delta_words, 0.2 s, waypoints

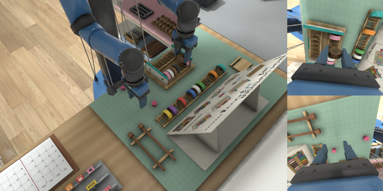R -58 723 464, 1 100 1, -67 0 74, 52. L 132 716 676, 1 100 0, 68 0 -74, 42. Base. Camera 832, -4 83 55, 100 5 0

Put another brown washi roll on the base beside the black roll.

R left 21 near 26 tipaway 0 L left 7 down 14 tipaway 0 close 4 B500500500
